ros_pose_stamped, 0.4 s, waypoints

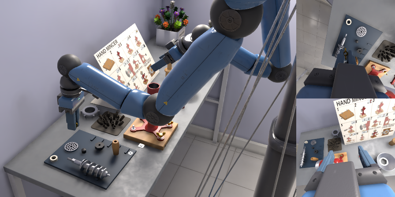R 414 -160 281, 73 0 -68, 0 -100 0, 78. L 568 230 185, 0 9 -100, 17 -98 -9, 14. Base. Camera -40 945 901, 34 -76 -55, -91 -42 1
right_pose: {position: {x: 0.4135, y: -0.1599, z: 0.2813}, orientation: {x: -0.916, y: -0.001, z: -0.400, w: 0.002}}
right_gripper: {position: 0.0777}
left_pose: {position: {x: 0.5681, y: 0.2296, z: 0.1850}, orientation: {x: -0.995, y: -0.086, z: -0.006, w: 0.045}}
left_gripper: {position: 0.0144}
base: {forward: 0.0000, left: 0.0000, turn_left: 0.000}

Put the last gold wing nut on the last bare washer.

right_pose: {position: {x: 0.4135, y: -0.1596, z: 0.2813}, orientation: {x: -0.916, y: -0.001, z: -0.400, w: 0.002}}
left_pose: {position: {x: 0.5561, y: 0.1758, z: 0.1879}, orientation: {x: -0.986, y: 0.165, z: 0.008, w: -0.003}}
left_gripper: {position: 0.0000}
base: {forward: 0.0000, left: -0.0001, turn_left: 0.000}
